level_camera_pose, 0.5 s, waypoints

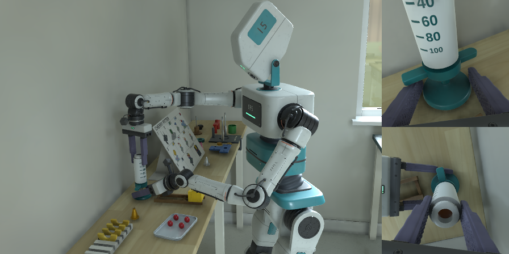R -243 575 1607, 0 100 0, -81 0 58, 48. L -242 716 1607, -75 42 52, 57 1 82, 78. Base. Camera 739, -1 26 97, 100 4 0
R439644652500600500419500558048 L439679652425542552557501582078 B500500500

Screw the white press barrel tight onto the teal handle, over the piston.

R439644652500600501489499599061 L440680652426544551557500582067
